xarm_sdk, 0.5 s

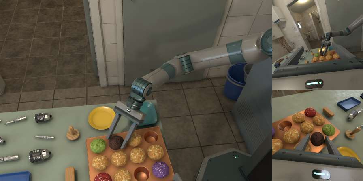R 742 -221 913, 58 43 -69, 60 -80 0, 67. L 696 88 1161, 9 -99 -7, -98 -8 -19, 128. Camera 848 313 1899, -22 -61 -77, -95 32 2
right.set_servo_cartesian([741.7, -220.8, 912.9, -180.0, -46.3, 36.9])
right.set_gripper_position(447)
left.set_servo_cartesian([696.3, 88.0, 1160.9, -110.6, -78.3, -154.4])
left.set_gripper_position(850)

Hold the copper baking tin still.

right.set_servo_cartesian([734.5, -226.1, 931.6, -179.9, -46.2, 37.2])
right.set_gripper_position(500)
left.set_servo_cartesian([696.4, 88.0, 1160.8, -110.4, -78.3, -154.6])
